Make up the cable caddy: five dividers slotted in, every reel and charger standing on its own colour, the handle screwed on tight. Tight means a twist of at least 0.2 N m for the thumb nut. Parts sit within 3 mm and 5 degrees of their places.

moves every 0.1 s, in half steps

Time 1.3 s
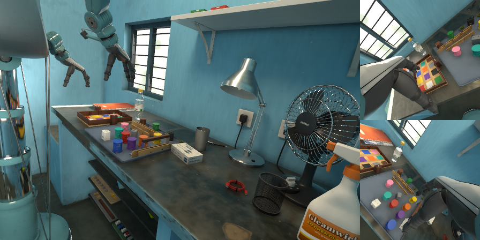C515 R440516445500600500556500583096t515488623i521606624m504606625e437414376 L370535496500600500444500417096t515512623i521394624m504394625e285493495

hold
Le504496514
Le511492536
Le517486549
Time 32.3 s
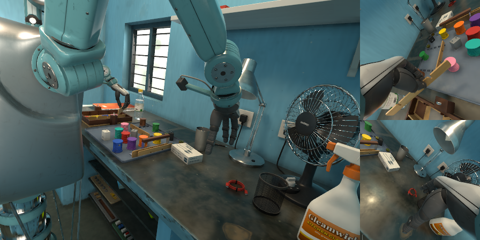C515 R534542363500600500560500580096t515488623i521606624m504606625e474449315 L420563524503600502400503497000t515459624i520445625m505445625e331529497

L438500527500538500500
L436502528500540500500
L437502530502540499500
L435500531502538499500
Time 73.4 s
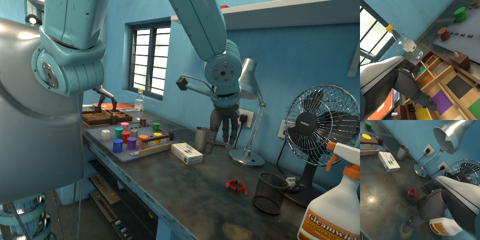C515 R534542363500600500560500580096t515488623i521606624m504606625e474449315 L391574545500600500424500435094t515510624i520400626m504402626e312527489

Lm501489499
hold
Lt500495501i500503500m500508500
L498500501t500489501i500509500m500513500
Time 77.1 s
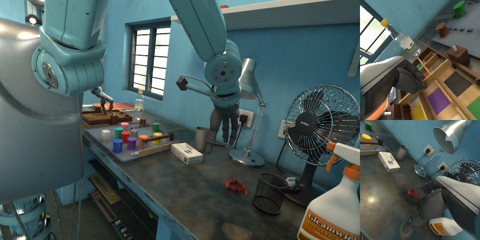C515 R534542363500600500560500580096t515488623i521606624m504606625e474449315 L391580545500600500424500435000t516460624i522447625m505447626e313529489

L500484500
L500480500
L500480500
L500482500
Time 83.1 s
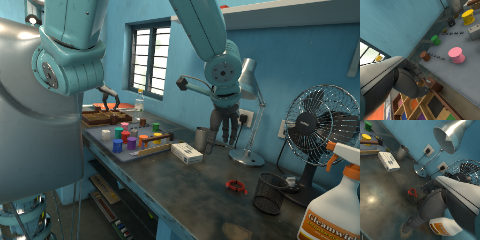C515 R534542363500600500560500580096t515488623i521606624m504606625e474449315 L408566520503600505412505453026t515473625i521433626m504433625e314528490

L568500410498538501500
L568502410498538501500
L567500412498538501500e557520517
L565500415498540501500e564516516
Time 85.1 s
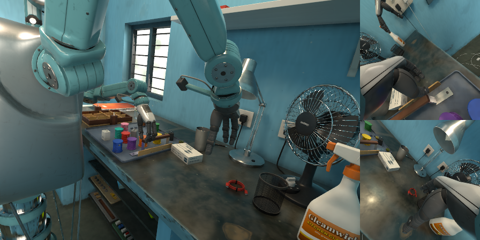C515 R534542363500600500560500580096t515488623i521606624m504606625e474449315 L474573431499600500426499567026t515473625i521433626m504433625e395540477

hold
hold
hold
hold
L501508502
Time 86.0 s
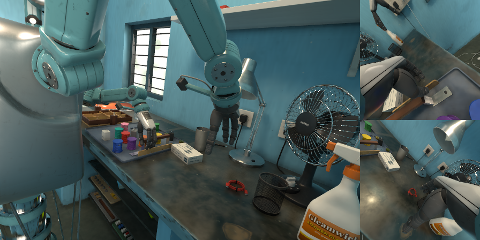C515 R534542363500600500560500580096t515488623i521606624m504606625e474449315 L475580431500600500426500567026t515473625i521433626m504433625e394544475

L500536500
L500528500
L500518500
hold
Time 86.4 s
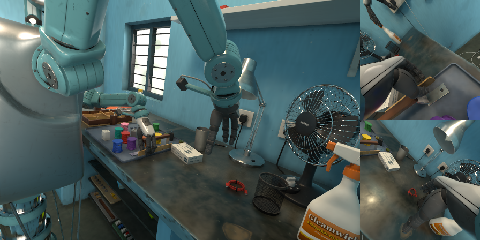C515 R534542363500600500560500580096t515488623i521606624m504606625e474449315 L475586431500600500426500567026t515473625i521433626m504433625e393546474

hold
L500500500
hold
Lt500496500i500504500m500502500
Lt500494500i500506500m500504500
Li500506500m500504500
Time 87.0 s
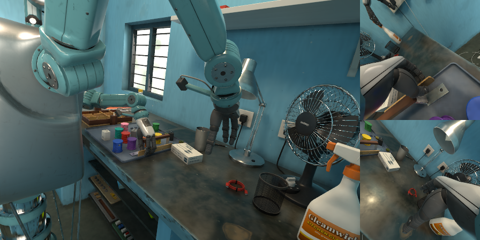C515 R534542363500600500560500580096t515488623i521606624m504606625e474449315 L475586431500600500426500567020t515470625i521436626m505435625e393547474

Lt500495500i500507500m500505500
Lt500495500i500507500m500505500
Lt500495500i500507499m500505500
Lt500495500i500507499m500505500
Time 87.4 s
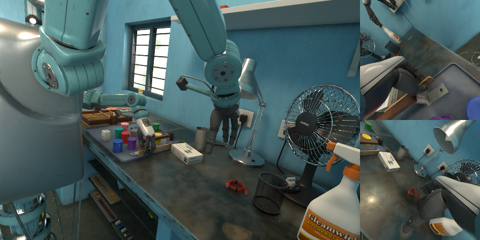C515 R534542363500600500560500580096t515488623i521606624m504606625e474449315 L475586431500600500426500567006t515464625i522445626m505441625e393547474

Lt500495500m500505500
Lt500500499i499500500m500505500
Lt500500499m500505500
Lt500495499i499503499m499500500
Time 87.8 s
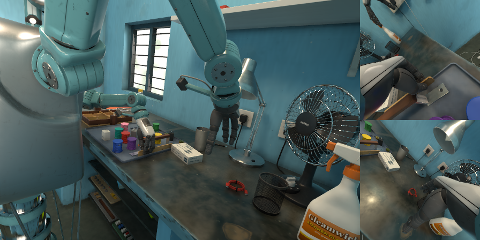C515 R534542363500600500560500580096t515488623i521606624m504606625e474449315 L475586431500600500426500567002t515464625i521446626m505446626e393546474

Lt501490498i500505498m500500499
Lt501487497i500508498m500501499
Lt501487496i500508497m500503498
Lt501489496i499509497
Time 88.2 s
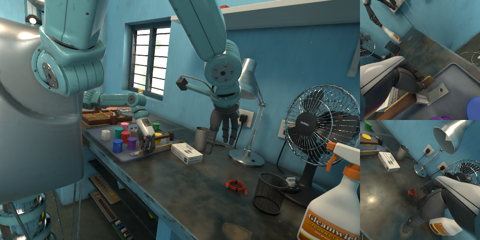C515 R534542363500600500560500580096t515488623i521606624m504606625e474449315 L475586431500600500426500567000t515461625i522447626m504445625e393546474

hold
hold
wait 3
L500498500
L500488500e503486507
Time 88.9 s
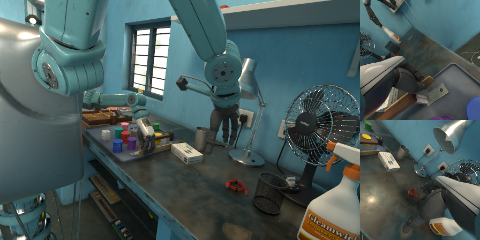C515 R534542363500600500560500580096t515488623i521606624m504606625e474449315 L475586431500600500426500567000t515461625i521447626m504446625e393546474

L500474500e506482508
L500464500
L500460500
L500460500
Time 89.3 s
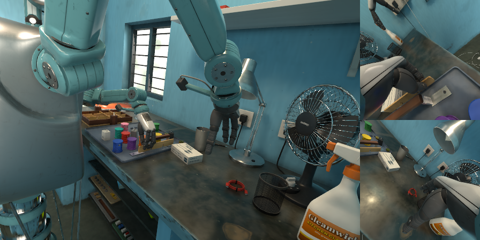C515 R534542363500600500560500580096t515488623i521606624m504606625e474449315 L475579431500600500426500567000t515461625i521447626m504445625e394543476

L500464500
L500478500
L500492500
hold
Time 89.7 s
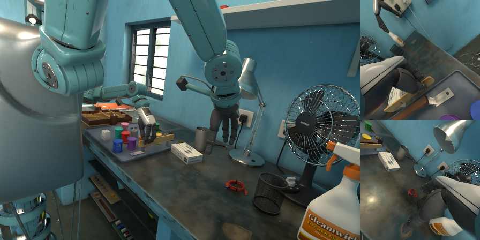C515 R534542363500600500560500580096t515488623i521606624m504606625e474449315 L475574431500600500426500567000t515461625i521447626m504445625e395541476

hold
L495472504t502484494i499512495m501505498
L487446515t503480492i499514493m501506497
L464442537500492500500
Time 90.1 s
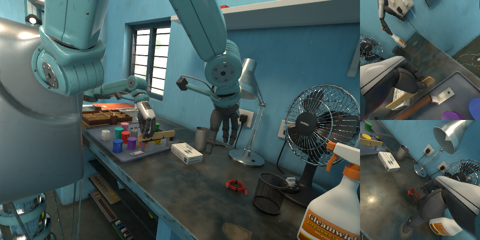C515 R534542363500600500560500580096t515488623i521606624m504606625e474449315 L473567433500600500426500567000t515461624i523449625m505445625e394538478

L441458560500482500500t503480492
L428478575500474500500
L426494580498470501500
L425500578498466501500
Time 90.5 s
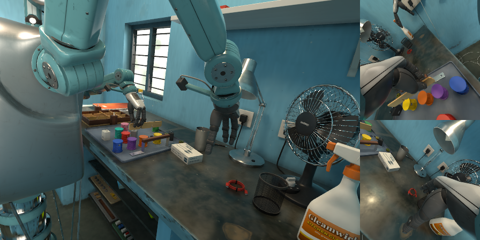C515 R534542363500600500560500580096t515488623i521606624m504606625e474449315 L458563449501600500414501551000t515461624i523449625m505445625e379538489

L428500575500464500500
L431500572500462500500
L435502567497462499500
L439500566499462498500
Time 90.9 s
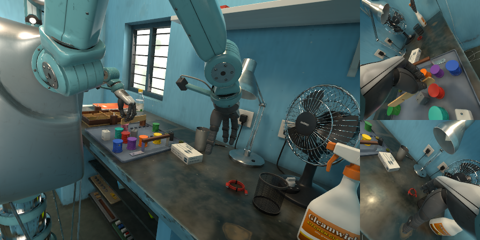C515 R534542363500600500560500580096t515488623i521606624m504606625e474449315 L444563464502600499403503525000t515461624i523449625m505445625e358540494

L440500563500462500500
L441500560500462500500
L441500560500462500500
L443500560500462500500e423482499
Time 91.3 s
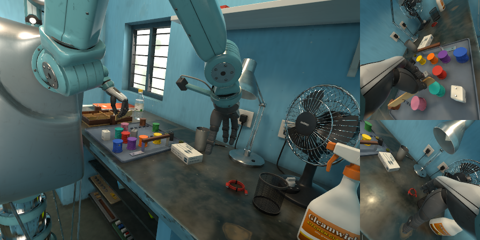C515 R534542363500600500560500580096t515488623i521606624m504606625e474449315 L431563477503600500400503497000t515461624i523449625m505445625e341538495

L443500560499462498500
L443500560499464498500t504480492i496514494m500507496
L441500560500464500500
L440500563502462499500
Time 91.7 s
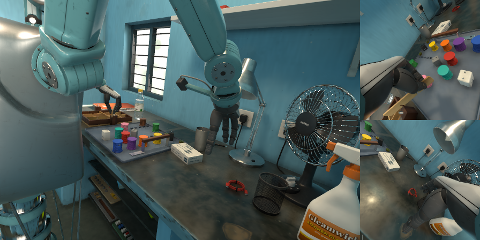C515 R534542363500600500560500580096t515488623i521606624m504606625e474449315 L419563490505600500405504470000t514461624i517447625m505447624e325534493

L438500564502462499500i502514495m500505498
L437500567501462497500
L434500570501462497500
L430502574500462500500i501515493
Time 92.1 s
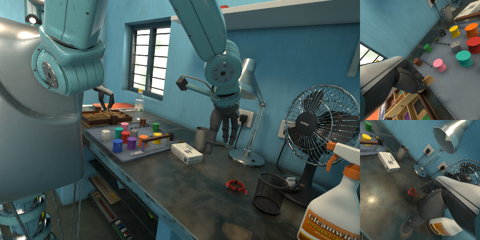C515 R534542363500600500560500580096t515488623i521606624m504606625e474449315 L405563504506600502417506445000t516461624i520447626m504447624e311527488

L428506575500464500500
L431522572502466499500
L438542564502470499500
L457556543502480499500
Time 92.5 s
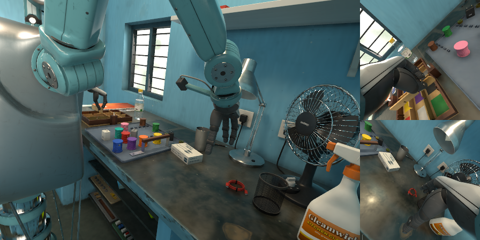C515 R534542363500600500560500580096t515488623i521606624m504606625e474449315 L391569519506600504432507427000t517461625i524449625m504446625e301520483

L480556520502490499500
L494536507
hold
Lt501479492i496515493
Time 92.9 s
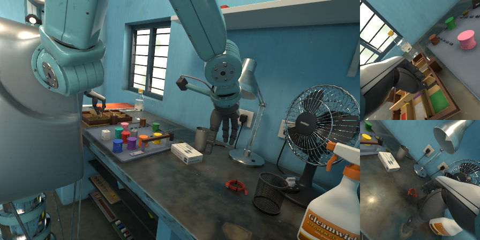C515 R534542363500600500560500580096t515488623i521606624m504606625e474449315 L389575520506600505434507425000t517461625i524449625m504446625e300521482

hold
hold
L502498499508500509500i492514493
L503496497513498516500
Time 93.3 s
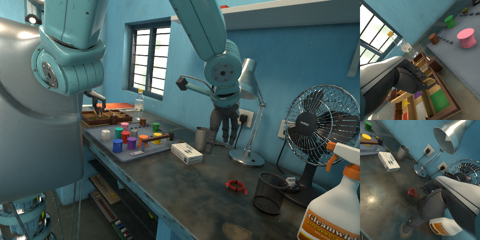C515 R534542363500600500560500580096t515488623i521606624m504606625e474449315 L389575520502600509434508425000t515462625i526451625m504445625e300522482

L502498499512496512500
L501500502504494505500
L500502504
L500502504500496500500
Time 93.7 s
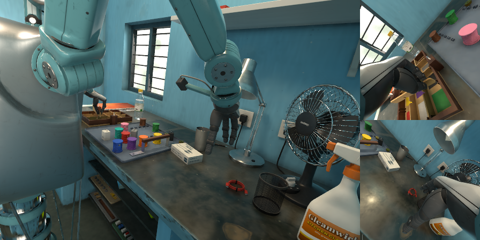C515 R534542363500600500560500580096t515488623i521606624m504606625e474449315 L390575521498599512436508423000t515462625i525451625m504445625e303525483

L499502503t505478491m500507496
hold
hold
L500500500498492501500
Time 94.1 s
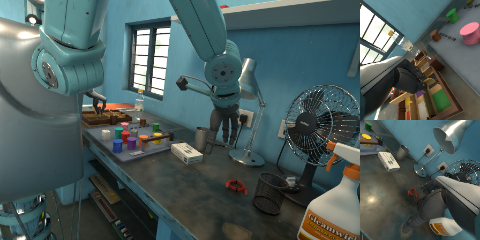C515 R534542363500600500560500580096t515488623i521606624m504606625e474449315 L389575521497599512437507422000t515462625i525451625m504445625e303525483

L502502499497484503500
L503504501497484503500e517512510
L503504501496486502500
L502500499498490501500
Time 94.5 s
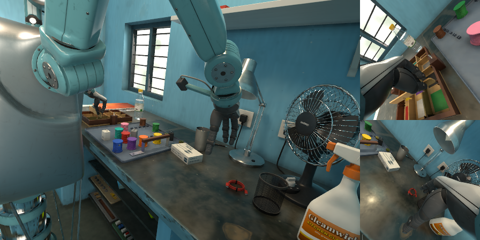C515 R534542363500600500560500580096t515488623i521606624m504606625e474449315 L390576521495600508446504416000t515462625i525451625m504445625e306527485

hold
L500500500
hold
Lt506478491
hold
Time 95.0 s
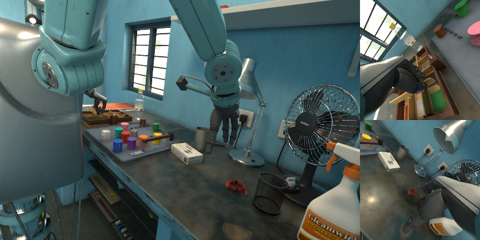C515 R534542363500600500560500580096t515488623i521606624m504606625e474449315 L390576521494599509447504415000t515462625i525451625m504445625e306528485

L500500500498502501500t502478491i495510495m501506497
L501502502496502500500
L499504503496502500500
L500508500
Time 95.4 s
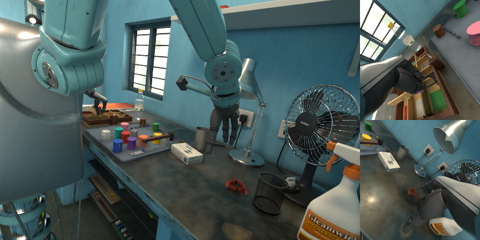C515 R534542363500600500560500580096t515488623i521606624m504606625e474449315 L390576521495600506446502416000t513461624i522449625m504445625e306528485

L500510500
L500510500
L500510500
L500510500
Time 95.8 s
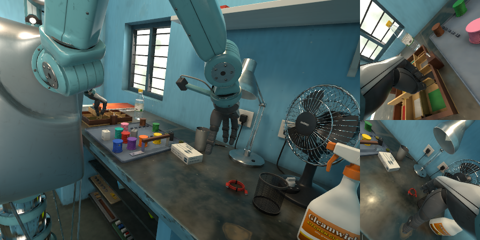C515 R534542363500600500560500580096t515488623i521606624m504606625e474449315 L390578521495600506446502416000t513461624i522449625m504445625e306528485

L500510500
L500510500
L500510500
L500510500
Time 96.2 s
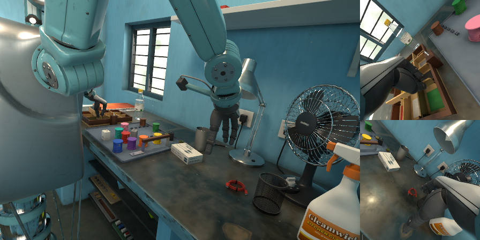C515 R534542363500600500560500580096t515488623i521606624m504606625e474449315 L390580521494600506446502416000t513461624i522449625m504445625e306529485

L500512500
L500512500
L500510500
L500510500
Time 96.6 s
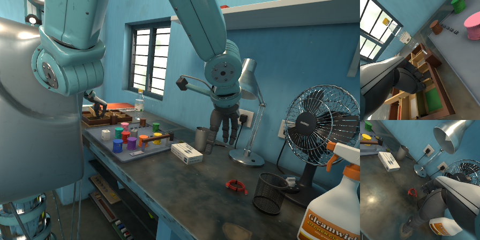C515 R534542363500600500560500580096t515488623i521606624m504606625e474449315 L390582521495600506446502416000t513461624i522449625m504445625e307530484

L500512500
L498514501
L499512503
hold
L500500500500500500500
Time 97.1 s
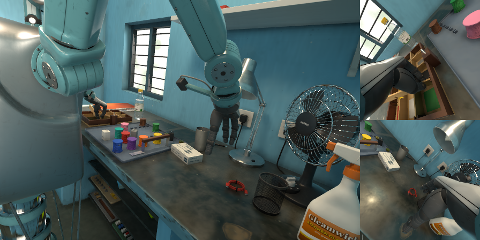C515 R534542363500600500560500580096t515488623i521606624m504606625e474449315 L390584521495600506446503416000t512461624i522449625m504445624e307531484

hold
hold
hold
hold
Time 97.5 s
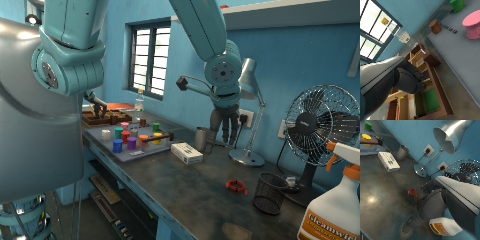C515 R534542363500600500560500580096t515488623i521606624m504606625e474449315 L390583521495600507446503416000t512461624i522449625m504445625e307530484

L499500503497500499500
L499494503493500494500
L499490503492500492500
L499488503492500492500
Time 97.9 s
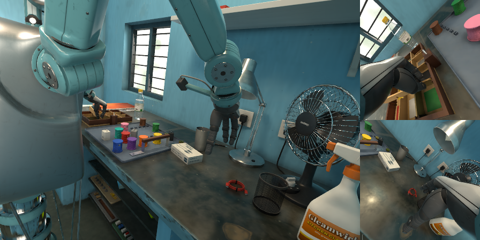C515 R534542363500600500560500580096t515488623i521606624m504606625e474449315 L390582521498600503446501416000t512461624i522449625m504445625e306529484

L500486500492500492500
L500486500492500491500
L500490500491500489500
L499492503489500490500
